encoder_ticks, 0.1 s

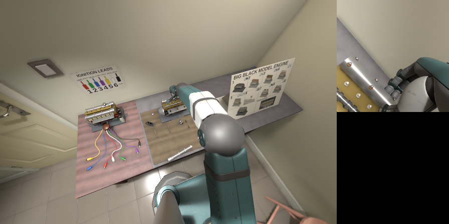R joints -80 50 77 14 -14, 172 695 1051, 15 1 -99, -2 100 0, 18, tips 15 29 124, 24 63 125, 7 62 125. Torso joints 774. Base. Head 71 60. Camera -38 236 1709, 17 47 -87, 94 -33 0
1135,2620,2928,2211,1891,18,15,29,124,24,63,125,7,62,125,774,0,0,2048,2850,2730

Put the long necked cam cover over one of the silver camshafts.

1134,2627,2927,2205,1892,4,16,35,123,23,60,124,6,60,125,774,0,0,2048,2848,2730
